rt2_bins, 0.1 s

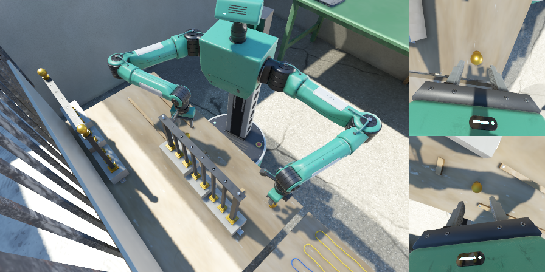R 434 -67 143, -1 0 -100, 33 -94 0, 54. L 525 476 100, 0 -1 -100, -96 28 0, 54. Base. Camera 961 433 1121, -44 -32 -84, -55 84 -3

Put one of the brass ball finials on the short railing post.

0 128 128 115 129 128 137 130 128 129 124 128 128 128 130 128 128 128
